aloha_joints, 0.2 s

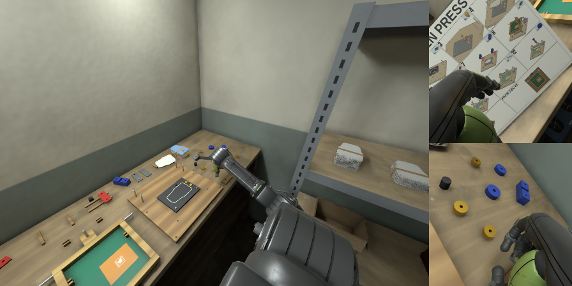R joints 4 47 13 93 15 -80 51, 428 -596 850, 3 -5 -100, 51 -86 6, 11, tips 17 29 107, 18 65 108, 6 44 74, -10 40 66, -21 39 60. L joints -15 52 36 132 74 -89 -5, 331 357 969, -1 -1 -100, -91 42 0, 96, tips 15 12 123, 21 -106 124, 4 -106 125, -13 -107 122, -28 -104 102. Torso joints 426. Base. Head -54 31. Camera 73 -73 1418, 50 -69 -52, -81 -58 0
[-0.266, 0.906, 0.634, 2.312, 1.294, -1.546, -0.082, 1.00, 0.015, 0.012, 0.123, 0.021, -0.106, 0.124, 0.004, -0.106, 0.125, -0.013, -0.107, 0.122, -0.028, -0.104, 0.102, 0.066, 0.820, 0.232, 1.622, 0.256, -1.388, 0.892, 0.11, 0.017, 0.029, 0.107, 0.018, 0.065, 0.108, 0.006, 0.044, 0.074, -0.010, 0.040, 0.066, -0.021, 0.039, 0.060, 0.426, 0.000, 0.000, 0.000, -0.948, 0.549]

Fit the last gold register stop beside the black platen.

[-0.264, 0.909, 0.634, 2.312, 1.295, -1.547, -0.080, 1.00, 0.015, 0.012, 0.123, 0.021, -0.106, 0.124, 0.004, -0.106, 0.125, -0.013, -0.107, 0.122, -0.028, -0.104, 0.102, -0.053, 0.863, 0.360, 1.572, 0.336, -1.292, 0.822, 0.12, 0.017, 0.029, 0.106, 0.018, 0.065, 0.108, 0.006, 0.044, 0.074, -0.010, 0.040, 0.065, -0.021, 0.039, 0.060, 0.426, 0.000, 0.000, 0.000, -0.948, 0.549]
